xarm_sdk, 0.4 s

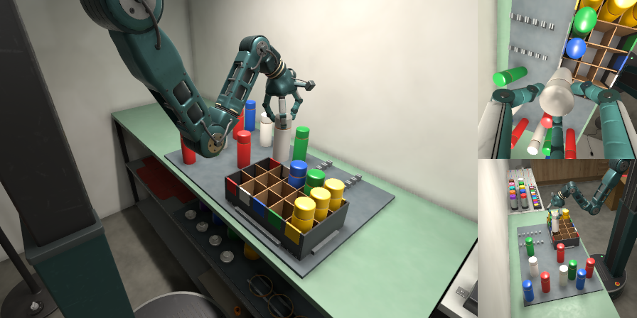R 514 9 295, 17 -4 -99, -95 25 -17, 48, tips 0 -32 152, 29 17 152, -27 16 152. Base. Camera -94 -522 632, 54 66 -52, 78 -63 0
arm.set_servo_cartesian([514.3, 8.7, 295.2, -170.1, 0.2, -104.7])
arm.set_gripper_position(275)
arm.move_thumb(0.0, -32.3, 151.9)
arm.move_index(28.8, 16.6, 152.2)
arm.move_middle(-26.9, 15.5, 152.5)
base.move(0.0, 0.0, 0.0)

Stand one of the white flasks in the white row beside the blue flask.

arm.set_servo_cartesian([504.8, -14.7, 267.2, -170.3, -0.1, -104.8])
arm.set_gripper_position(191)
arm.move_thumb(0.0, -18.3, 147.5)
arm.move_index(11.0, 6.3, 145.6)
arm.move_middle(-8.9, 5.1, 145.0)
base.move(-0.1, 0.0, 0.0)
